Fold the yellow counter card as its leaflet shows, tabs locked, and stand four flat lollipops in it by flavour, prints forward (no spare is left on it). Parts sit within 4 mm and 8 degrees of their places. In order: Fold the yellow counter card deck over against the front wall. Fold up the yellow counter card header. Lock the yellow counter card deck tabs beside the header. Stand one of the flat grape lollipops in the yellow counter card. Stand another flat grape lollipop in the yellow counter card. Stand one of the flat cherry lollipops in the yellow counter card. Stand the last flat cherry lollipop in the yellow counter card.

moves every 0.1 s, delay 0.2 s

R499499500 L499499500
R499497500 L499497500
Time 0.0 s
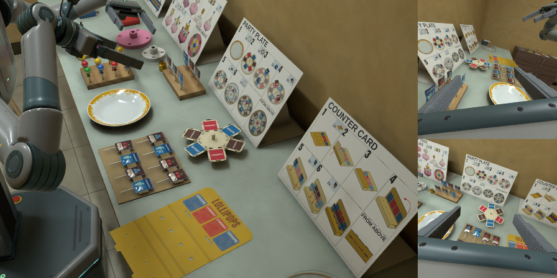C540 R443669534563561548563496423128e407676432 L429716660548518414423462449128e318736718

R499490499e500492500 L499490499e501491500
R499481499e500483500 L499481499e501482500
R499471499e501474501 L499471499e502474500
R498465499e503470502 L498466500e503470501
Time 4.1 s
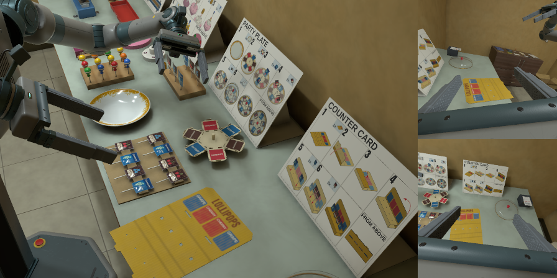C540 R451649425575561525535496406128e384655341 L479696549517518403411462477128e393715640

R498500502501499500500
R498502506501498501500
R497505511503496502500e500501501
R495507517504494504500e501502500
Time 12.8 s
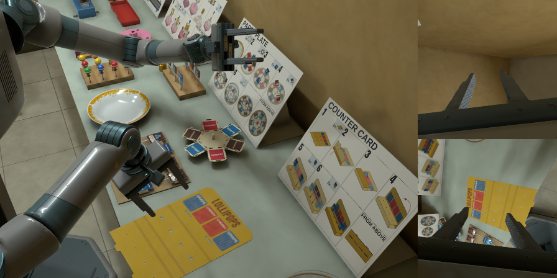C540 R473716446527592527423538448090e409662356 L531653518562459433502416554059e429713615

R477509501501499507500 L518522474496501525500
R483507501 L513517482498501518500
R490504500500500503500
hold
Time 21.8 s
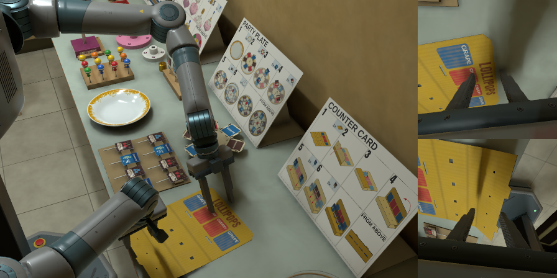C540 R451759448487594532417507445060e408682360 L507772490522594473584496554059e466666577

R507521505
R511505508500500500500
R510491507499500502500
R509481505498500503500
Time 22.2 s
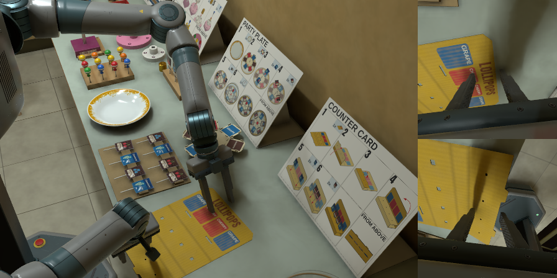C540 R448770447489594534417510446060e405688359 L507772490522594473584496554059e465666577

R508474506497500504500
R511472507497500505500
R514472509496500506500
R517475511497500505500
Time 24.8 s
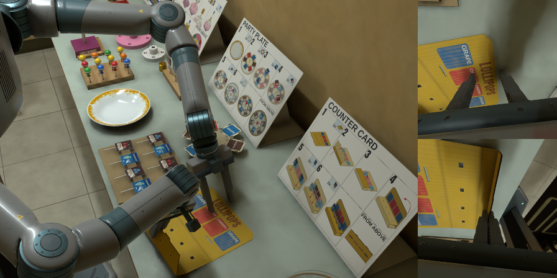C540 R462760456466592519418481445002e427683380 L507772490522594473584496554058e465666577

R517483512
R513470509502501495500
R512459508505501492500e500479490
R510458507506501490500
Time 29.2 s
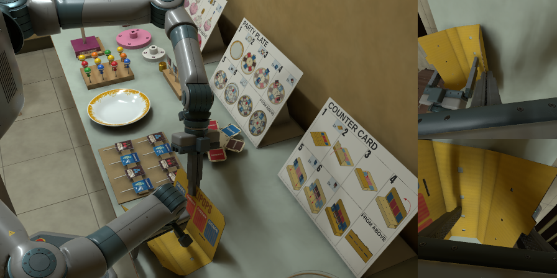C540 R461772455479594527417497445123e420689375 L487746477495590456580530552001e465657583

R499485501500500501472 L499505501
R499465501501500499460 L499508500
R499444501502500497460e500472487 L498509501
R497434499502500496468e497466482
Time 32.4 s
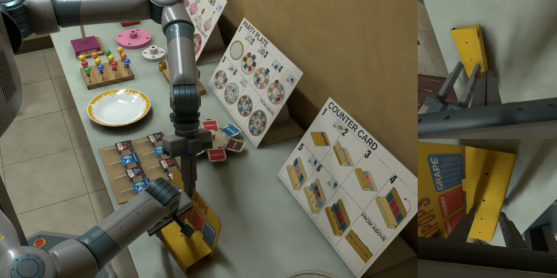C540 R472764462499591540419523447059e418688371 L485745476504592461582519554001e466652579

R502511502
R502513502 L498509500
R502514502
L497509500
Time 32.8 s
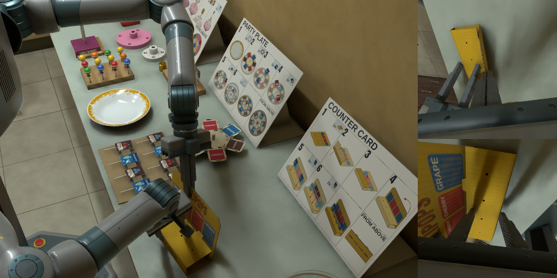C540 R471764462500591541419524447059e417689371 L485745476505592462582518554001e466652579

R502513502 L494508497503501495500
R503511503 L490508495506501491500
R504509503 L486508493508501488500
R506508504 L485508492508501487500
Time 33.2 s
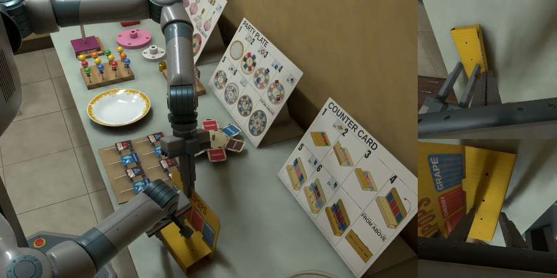C540 R471764462500591541419524447059e417689371 L484745475506593463582516554001e466652578

R507508505 L488509494506501490500e502491474
R506508505 Le502497482
R501508503
R498506501499501501492 L495509499500503501500
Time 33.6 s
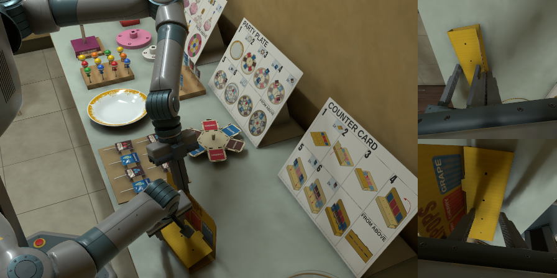C540 R471764462499591541419523446058e417689371 L481744473520594472582500557002e467647571

R495497499 L495506499
R491485496498500503473 L495503499
R480471490497500505500
R474460485496500506500
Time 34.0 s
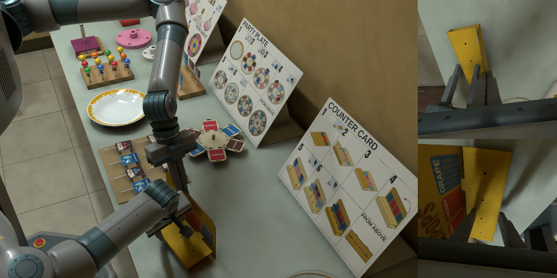C540 R470764461499592540418522446044e417688371 L482744473521594472583499556001e467645569

R474468485496501506500
hold
R491494496499500502500
hold
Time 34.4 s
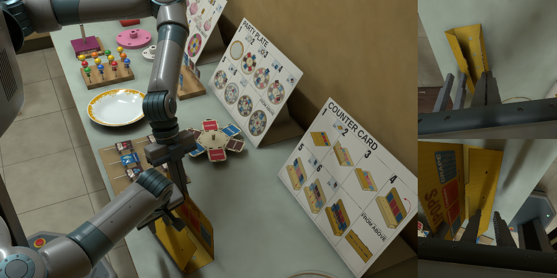C540 R464754457494593536417515446030e416682367 L481744473520594472583499555001e467645569

R499499500
hold
R498499500500500500520 L501505503498500504500
R497500499501500499500 L508509507495500510500
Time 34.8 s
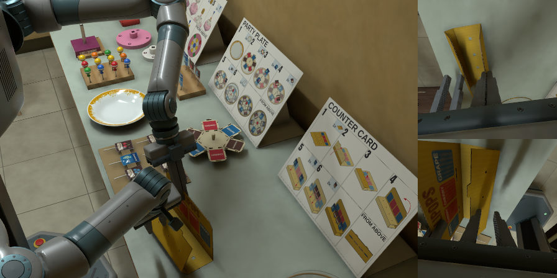C540 R463754456492593536417514446030e415681366 L481744473520594472584499555001e467645569

R498501499501500498525 L515511510491500515500
R502504502502500498500 L518513512489500518500
R509509506502500497500 L517513511490500517500
R517516511502500496500 L513513509492500513500
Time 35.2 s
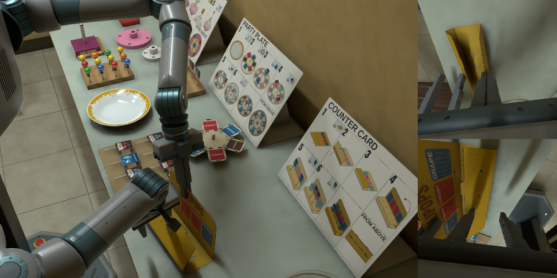C540 R462753456494593536417516446060e414681365 L484744475510593465583511554001e467647574

R519522512502500496500 L508512506495499509500
R516526510502500496500 L503510503497499504500
R510524507502500497500
R505519503
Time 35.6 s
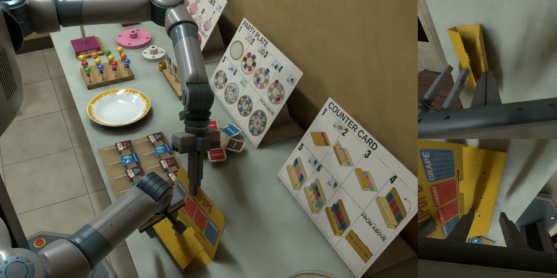C540 R467759459497592539418520446060e415684367 L488745478495590456580530552001e465655582

R505512503
R508507505
R511503508 L496508498502500497500
R512501508 L494508497504500495500
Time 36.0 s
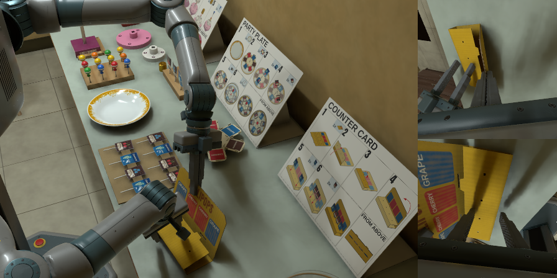C540 R469764460499591540418523447060e415689369 L488746478495589456580530552001e465656583

R510500507 L491507495505500492500e504485483
L490507494506500491500e504483481
R503500502 L490507495505500492500
L493508496504500494500
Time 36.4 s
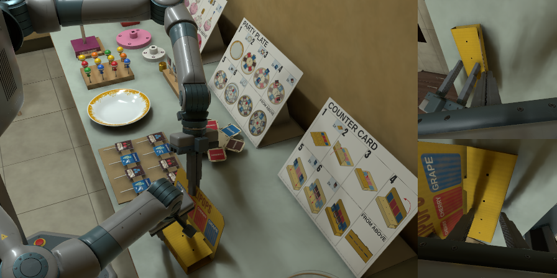C540 R473765463499592540418522447060e418689373 L487745477499591459581525553001e465654581

hold
hold
hold
hold
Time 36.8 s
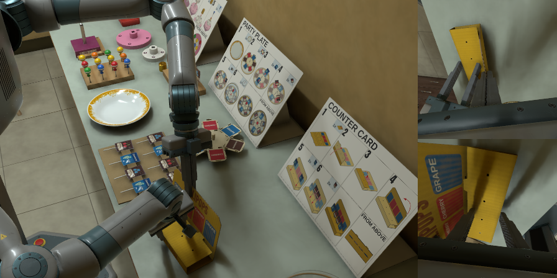C540 R472765462498592540418522447060e418689373 L485745476505592462582518554001e466649578

R503501502
R503503502
R503504502
R503505502
R503507502
R503508502
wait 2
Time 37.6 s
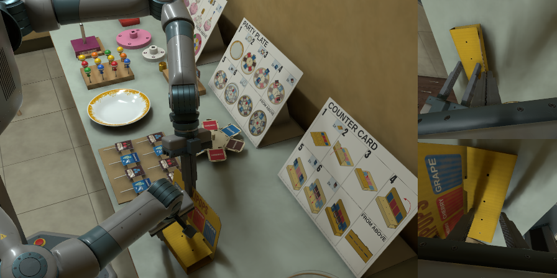C540 R472765462498592540418522446061e418689373 L485745476505592462582518554001e466649578

R502508502
R502509501
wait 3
R501508501
hold
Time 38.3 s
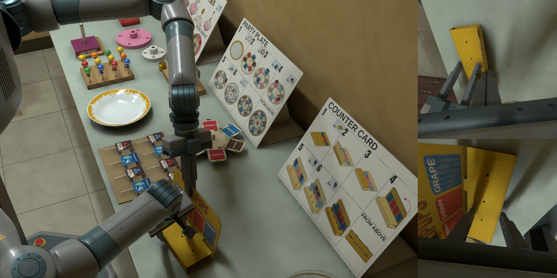C540 R472765462499591540419523446060e418690373 L485745476505592462582518554001e466649578

hold
hold
hold
hold
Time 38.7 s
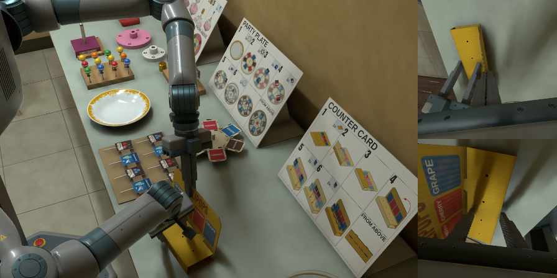C540 R473766462499591540419523447061e417690373 L486745476505592462582518554001e466649578

R500503502 L494509498503500496500
R501502502 L490508495506500492500
R502501503 L487508493508500488500
R503500503 L486509492508501487500
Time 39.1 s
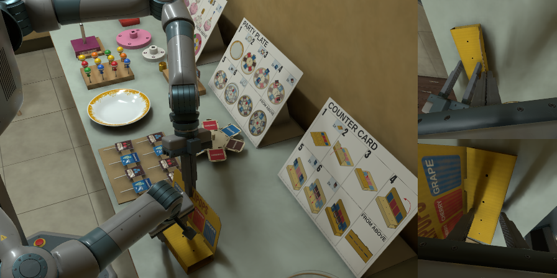C540 R473766462499592540419523447061e417690373 L485745476505592462582517554001e466648577

L489509494506501491500
R502499502
R500499501
R496497499500500500490 L498509500
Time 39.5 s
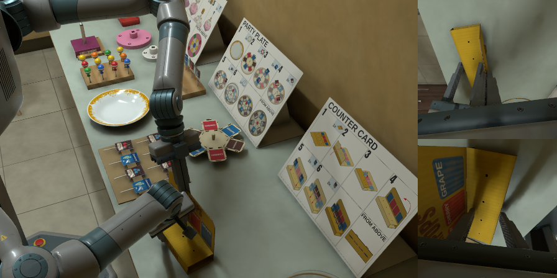C540 R473766462499592540418522447060e418690373 L482744473518594470584502555001e467644570

R493488497500500501500 L498506500
R489477495499500502471 L498504500
R481466489497500505500 L498503500
R474459485496500506500e497473484
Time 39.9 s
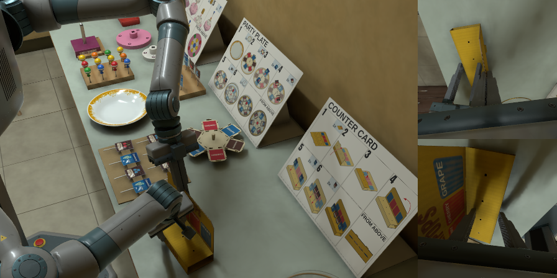C540 R472766462499592540418522447051e417690372 L481744473518594471584501555001e467643569

R474470485496500506500
R483483491
hold
hold
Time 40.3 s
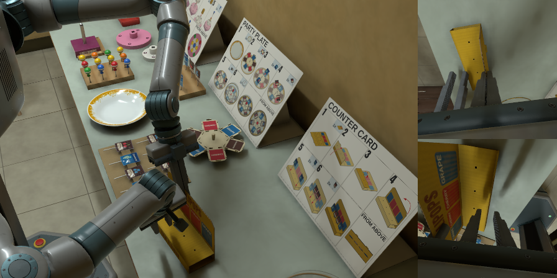C540 R465755458494593537417516446030e416683367 L482744473519594471583500555001e467643569

hold
hold
L498501501500500500529
L499500501
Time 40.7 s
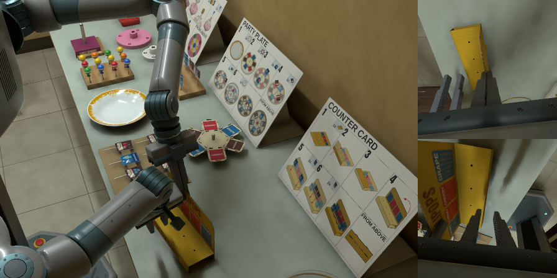C540 R464754456492593536417514446030e416681367 L482744473520594471584499555001e467643569

L500499501
L500495502
R497499500499498498500 L497485505e499490504
R496499499499496496505 L494473509e497480509
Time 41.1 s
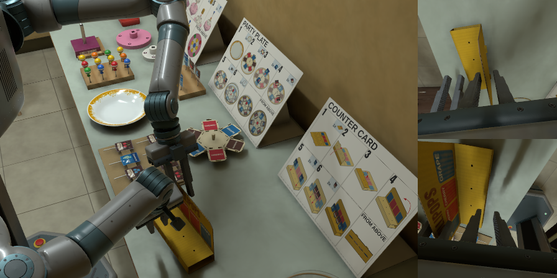C540 R464754456492593536417514446030e416681367 L481745473520594472584499555030e467643568

R495499497497493492500 L491457514e494467516
R493499495496489488505 L488448519
R492497494495486485500 L488450530
R491497493495484483505 L489460542500501500500
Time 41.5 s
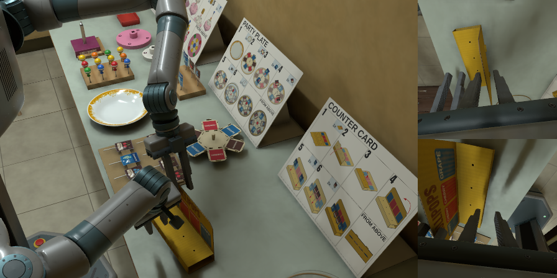C540 R463754456494594534420516443035e415681366 L480738475520594471584499555030e466637571

R490497493494483483500 L492478555
R491497493494483482504 L494493563499502500500e482497564
R491497494494483482500 L496504568499502500500e479504568
R493497494494483482504 L496508570499502500500e475508568
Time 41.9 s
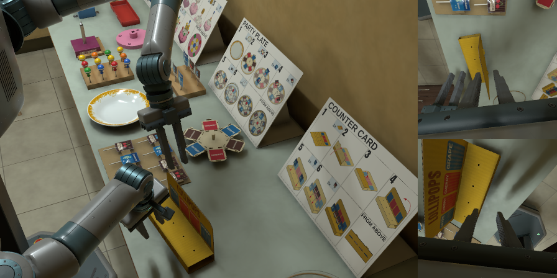C540 R461753453506595530434526430044e411680362 L477724487520594471584499555030e462628585

R493498495494482482500 L496509571499502500500e470510569
R495499496494482482505 L496509571499502500500e465510569
R497499497494482482500 L496508571500503500500
R499499499494483481504 L496508570500502500500
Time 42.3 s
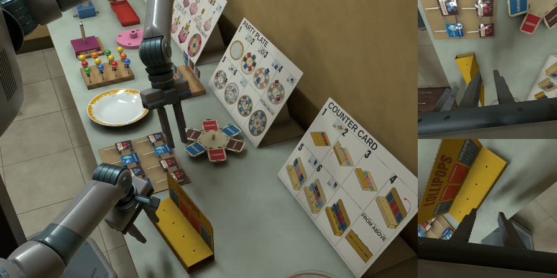C540 R458752451520594526455532417052e407679358 L476725509520593469585500553030e454629607

R501500500494483481500 L496508570500502500500e453524565
R502501501494483481505 L496509570499502500500
R503501502494483482500 L497509571
R505501503494483482504 L497509571499502499500
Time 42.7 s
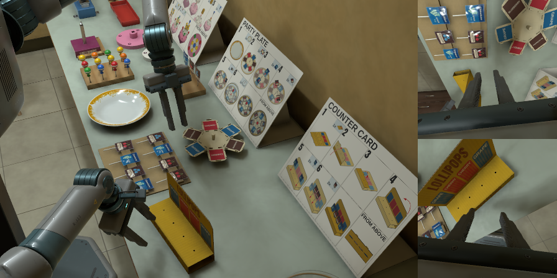C540 R458752450534590525479534408061e403680355 L474728531519593468586500550030e439634629

R507502504494483482500 L497508570500502499500
R508503505494482482504 L496508570500502499500
R510503506494482481500 L496508570500502500500
R511504507494482481505 L496508570500502500500
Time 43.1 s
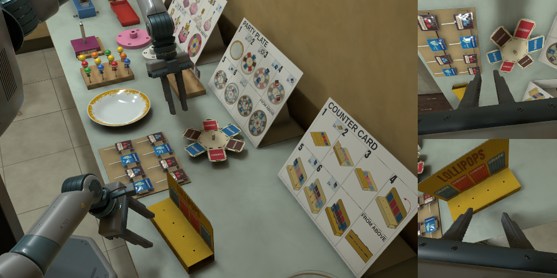C540 R460753451547584527504529404070e399682354 L473731555519592466588500548030e420642647

R511505508494483481500 L496508570499503500500
R511504508495483481504 L497508570
R511505508495483482500 L497508570500502499500
R510505507494483482503 L496508570500502499500
